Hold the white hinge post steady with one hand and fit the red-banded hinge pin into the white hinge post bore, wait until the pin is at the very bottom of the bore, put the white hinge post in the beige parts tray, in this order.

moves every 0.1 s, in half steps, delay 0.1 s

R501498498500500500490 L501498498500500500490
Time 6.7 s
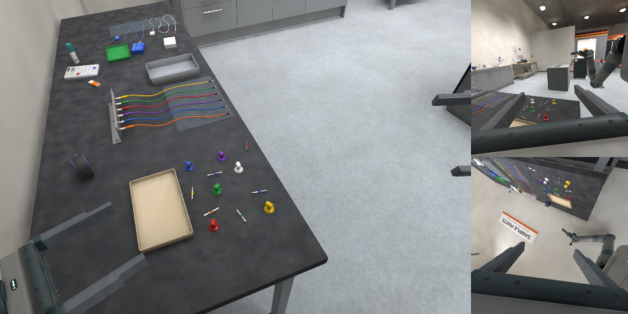C548 R588587342401507508494534406128e655663313 L449607311577507563563492423128e423644200

R496504507504498498500 L501502510499498502500
R488516523510494492485 L499506529495496504488
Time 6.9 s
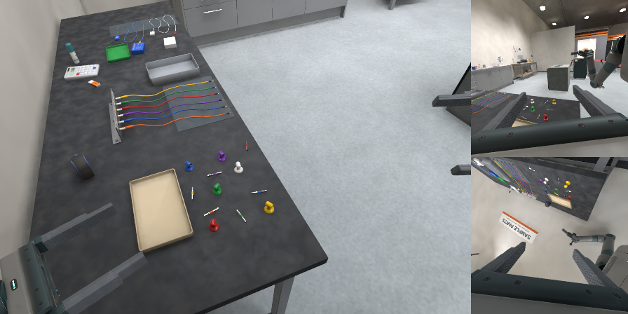C548 R588587342401507508494534406118e655663313 L449607311577507563563492423118e423644200

R472530546516490484500 L498514557490492505500
R456544569525486478490 L497522582486488508490
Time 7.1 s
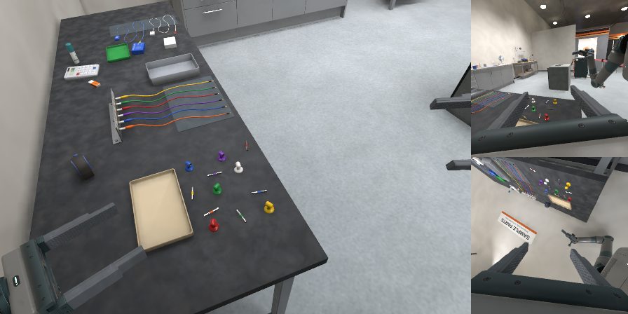C548 R587588344401509507497536407109e654663314 L449608314577509564564491424109e422644200

R440552573531484472500 L496526600482484510500
R424554564533482468491e492468563 L495528609482482510490
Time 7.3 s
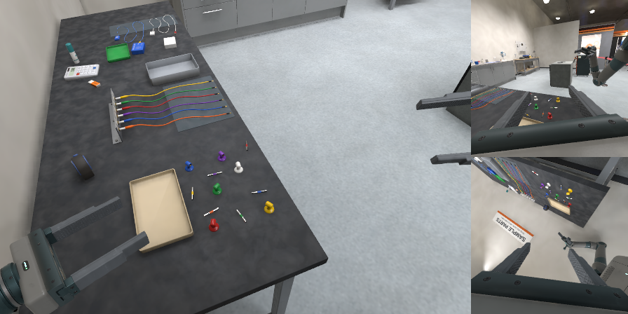C548 R584592350401515504503542409099e652662318 L449610321575513565566489426099e419642203

R412554545534482467500e501462557 L494530611479482511500
R509490489495502504500e500504493 L498500499500498500500
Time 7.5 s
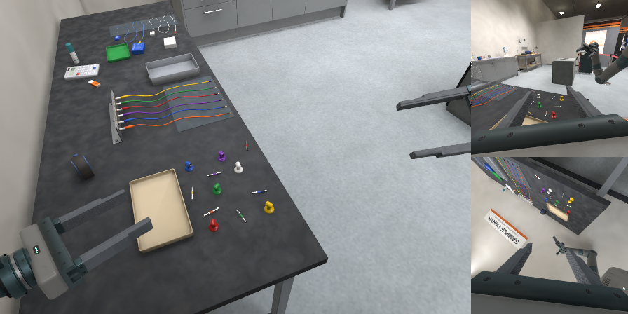C548 R579595354402520501509548413090e650660323 L449611325573516566568489428089e417640207

R540474473 L500500500500500500500
R553470471482512517500
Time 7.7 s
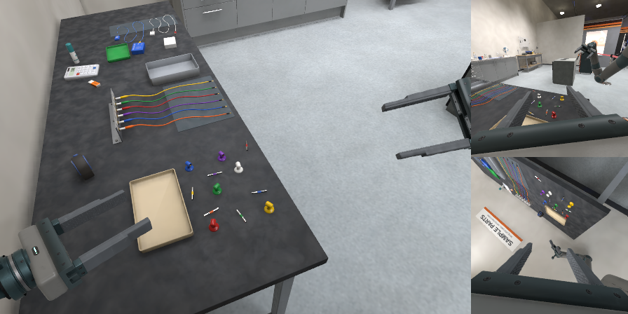C548 R576596355403524499513551415090e651658326 L449611325573516567568488428089e417640206

hold
L500500500
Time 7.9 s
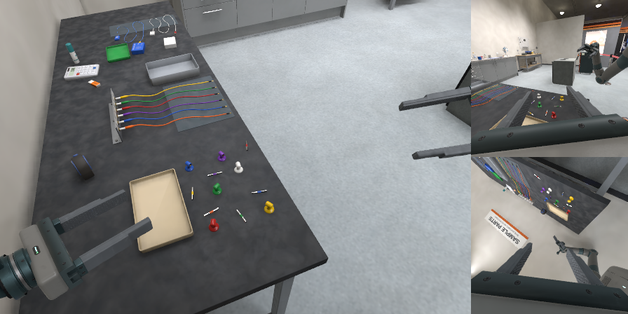C548 R580594353402519501508547412090e651660322 L449611325573515567568489428089e417640207

hold
Le513522517
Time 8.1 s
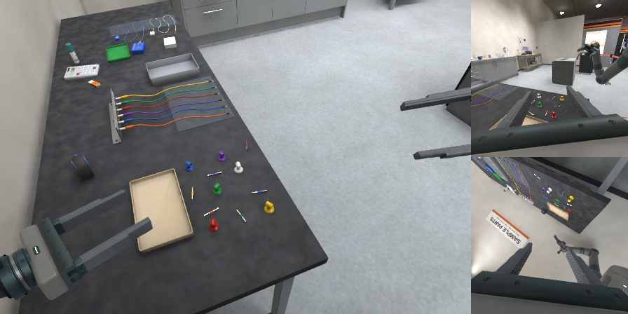C548 R580594353402519502507547412090e650660322 L449611325573516567568488428089e417640207

L501498498e528544535
Le542562551
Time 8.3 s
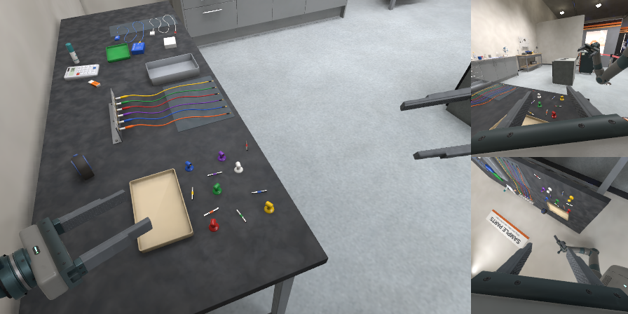C548 R580594353402519502507546412090e650660322 L449611325573516567568489428089e417640207

Le546564560
Le547562566
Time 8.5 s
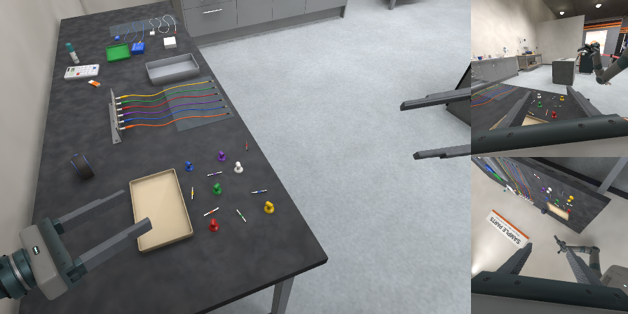C548 R580594353402519502507546412090e650660322 L449611325573515567568488428089e420645211

Le546558567
hold
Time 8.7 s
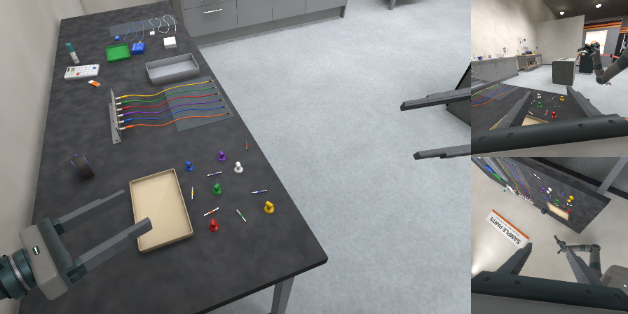C548 R580594353402519502507546412090e650660322 L449611325573515567568489428089e424650215

Le522522534
hold
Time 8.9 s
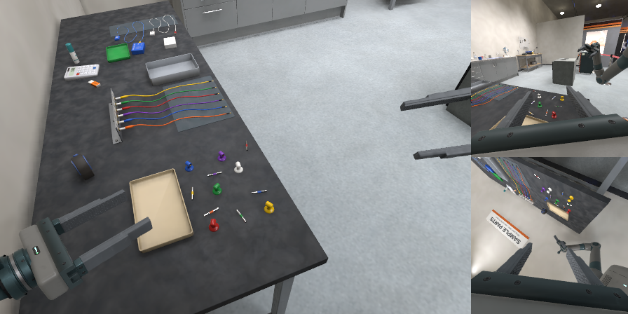C548 R580594353402519502507546412090e651660322 L449611325573515567568489428089e427654220

hold
hold
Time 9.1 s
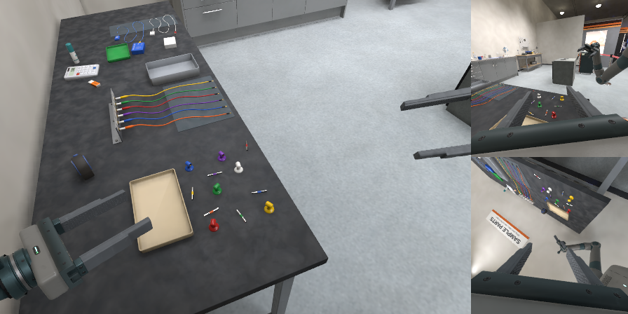C548 R580594353402519502507546412090e651660322 L449611325573516567568488428089e428655222

hold
R488508512506496494493 L501504514496496502493
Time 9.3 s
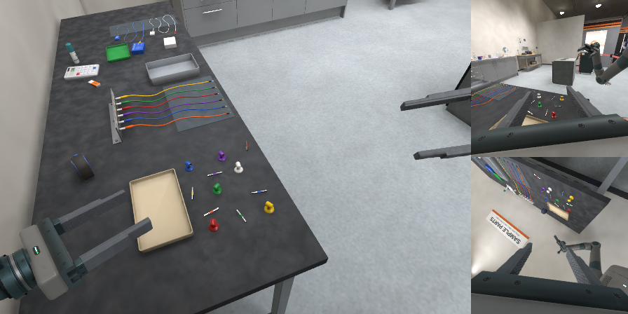C548 R580594353402519502507546412090e650660322 L449611325573516567568488428089e428655222

R472520523513492489487 L501512533490492505486
R447534526523488481500e506476532 L501522557483486509500
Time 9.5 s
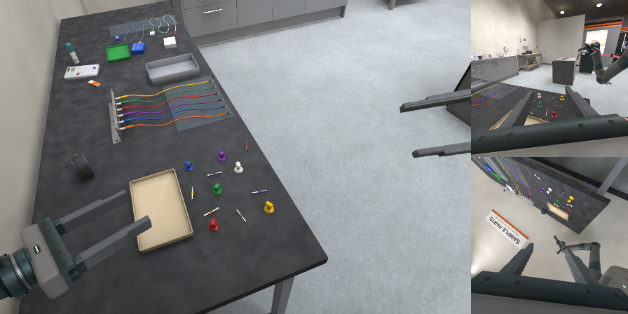C548 R580595353402520501509548412077e650660322 L449611326572517567569488429074e428655222

R427544524529484475493e509470540 L501530573478482513493
R415552521533482468500 L502534583476478513500
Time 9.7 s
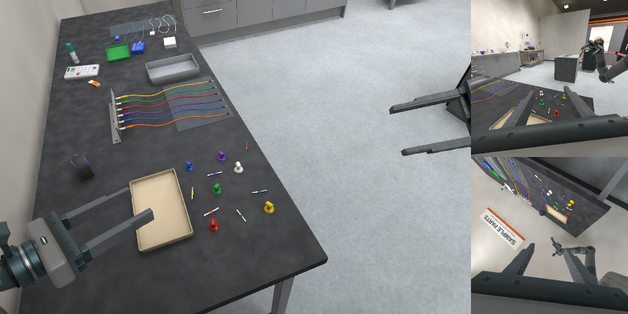C548 R575598356403525499515552416070e649659325 L449614331569522569572486432067e427654224

R410554521536480468494 L501534587475476515493
R408556524537480466500e488458563 L500534589473476514500
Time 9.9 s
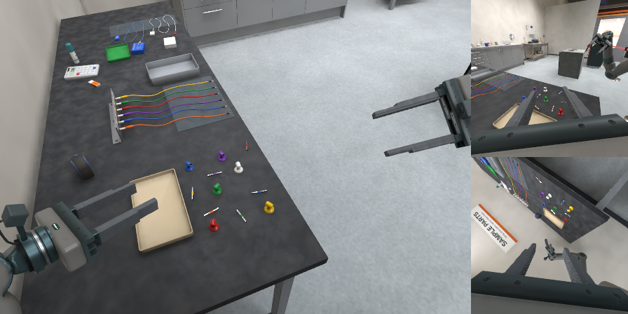C548 R568602358406533496524558422064e650656328 L449616338565529571576485437060e424652226

R411556528536480468494e487454564 L498536588472476516493
R411556531536482468500 L498534588472476516500
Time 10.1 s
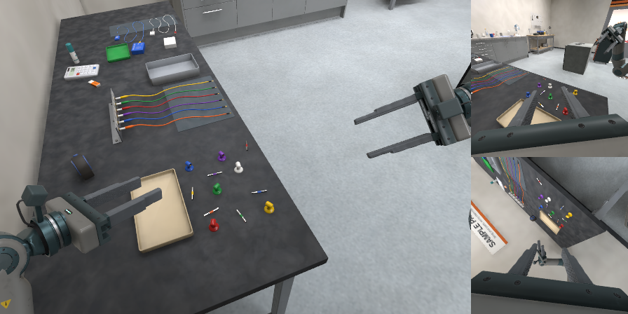C548 R561606360409542494533563429058e648654333 L449619345559537572580483443053e422649231

R413556532536482468493 L500534589474476517493
R412554533538480467500e446458566 L498534588474476517500e491474593
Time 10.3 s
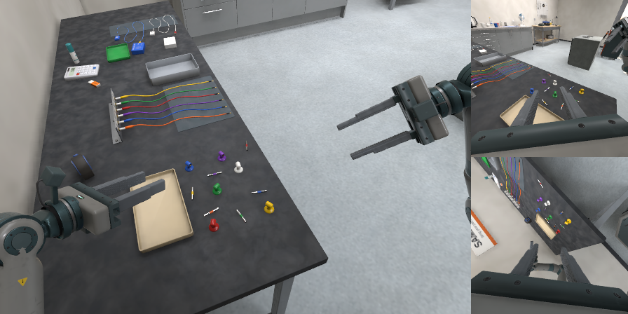C548 R554611362414550494543565438051e647650338 L449622352553545572584482449046e419646236

R411554535538480467494e457446568 L498534588474476517493
R413554536537480466500e454446565 L500534586472476516500
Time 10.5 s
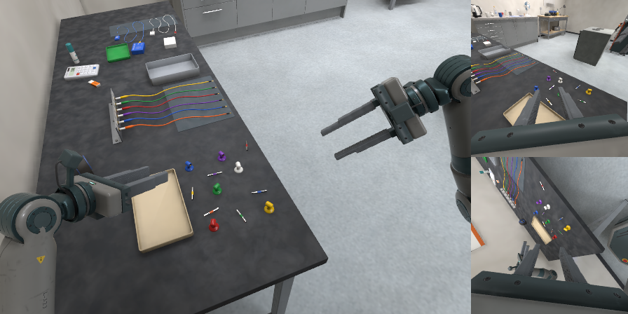C548 R547615365419558495552567447045e643647344 L449625359546552572588483456039e418644243

R416554536537480466493 L501534587472476516494
R416554536536480468500e433454558 L500534586474476517500
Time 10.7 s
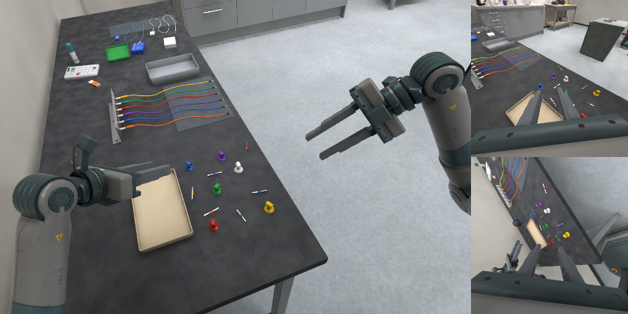C548 R540620368425566496561566456038e640642349 L449628366540559570591483463033e418642251

R415552537537480469500e434444559 L500534586474476517500
R415552537537480469500e432444555 L499532583474476517500
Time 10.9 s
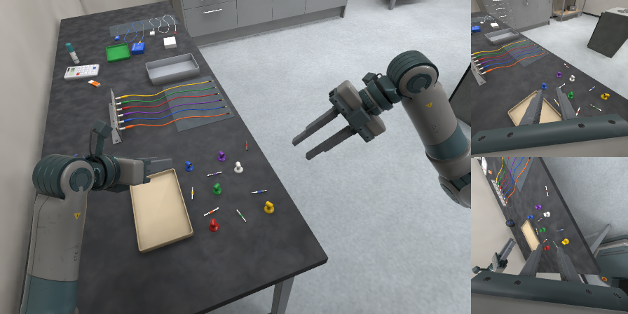C548 R535623370430571498567565464038e635639354 L449630372534564568593484468034e419640259

R414550539538480467500 L502532583474476517500
R415550537538480467500 L502532583474476517500
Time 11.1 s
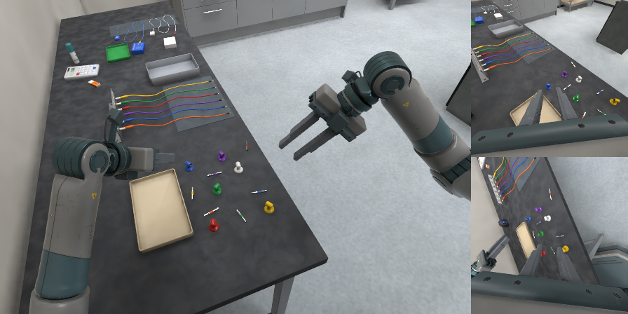C548 R526628374438578503576561477038e630634358 L449634380526572564596487477034e421637268

R414550539538480467497 L502532583474476517500
R415552540537480469500 L500530582472476516500
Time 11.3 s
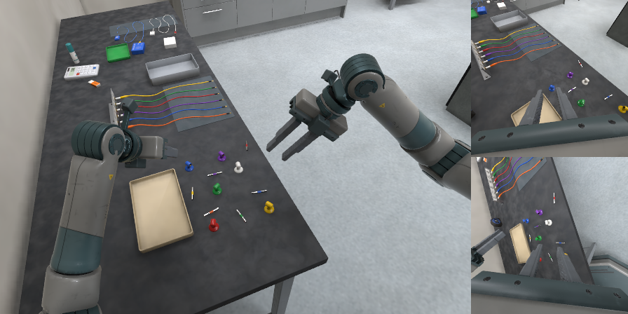C548 R519633378445583507582555487038e623631362 L449637387518578560598489484034e423635276

R417554541537480469500 L501528580475476515500
R424560541537480469500 L501526573477478514500
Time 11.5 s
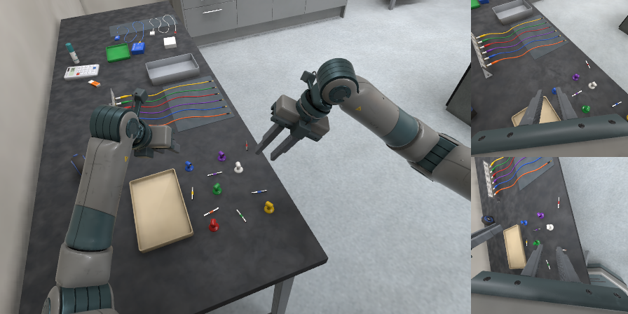C548 R512637381452587513587549497035e616627364 L448640394511583555599492491034e426631285

R431566540537482469500 L501522561480482514500
R445566537534482471500e429486502 L500516547484486511500
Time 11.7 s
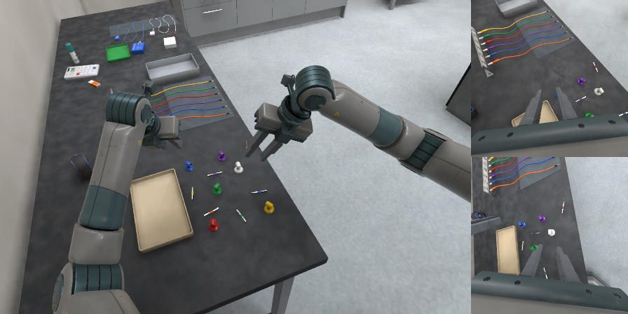C548 R507641383457589517590543504035e609625366 L448641398507586551600495496034e430628293

R459562534529484475500 L501510533489490507500
R473550526523488481500 L502504520
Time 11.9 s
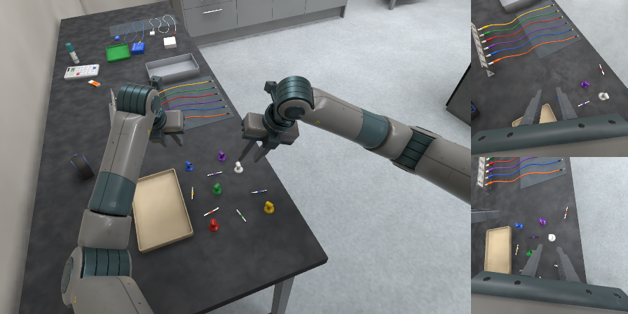C548 R502647387465590525594532514035e603623366 L448643404501589546600499501034e433625298

R482538517518492485500
R492522509 L502498501499498502500
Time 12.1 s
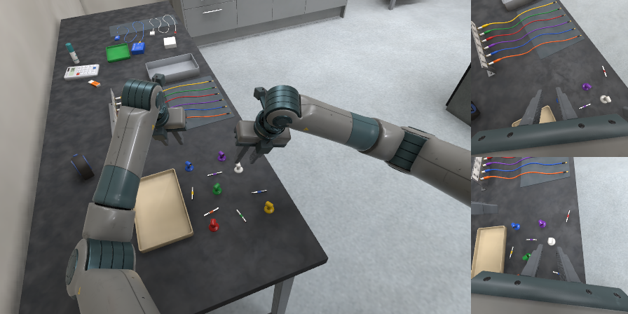C548 R499652390469591529595526519035e599623366 L448644405499590544600499503034e435623301

L503498499
hold
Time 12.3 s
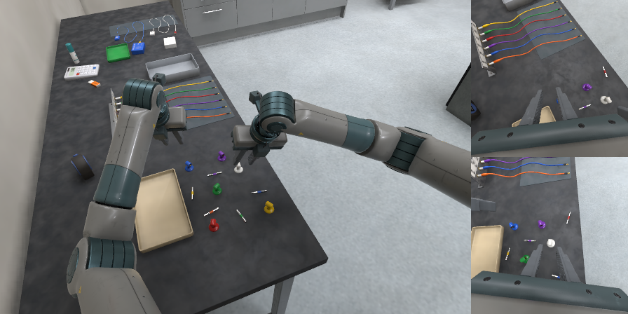C548 R499653390471590531595523521035e598623366 L448644405499590544600500503034e435623301

hold
hold
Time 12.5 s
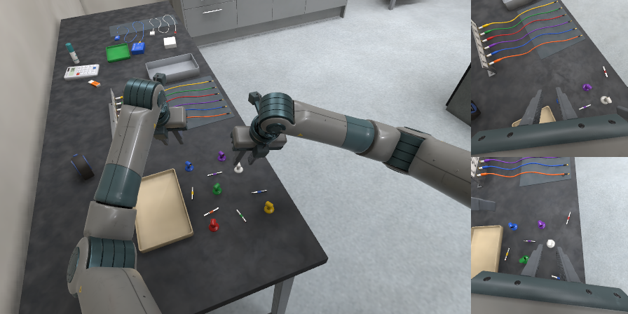C548 R499654391471590532595523521035e598623366 L448644406498590544600500503034e435623302

hold
hold
hold
R502496497 L502496497
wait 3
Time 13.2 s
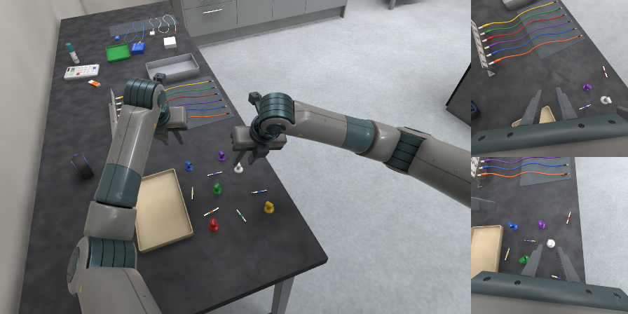C548 R499654390471590532595523521035e598623366 L448644405498590544600500503034e435623302

hold
R498516503500498500495
R492532509
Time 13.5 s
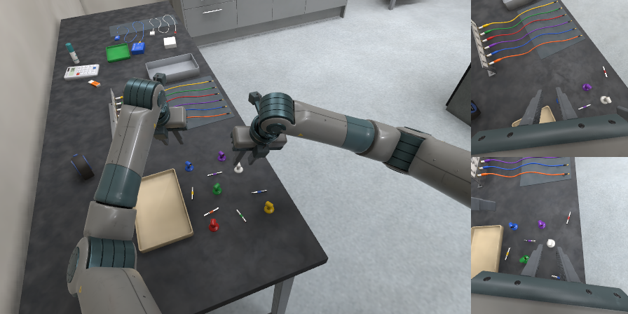C548 R499654390471590532595523521035e598623366 L448644405499590544600500503034e435623302

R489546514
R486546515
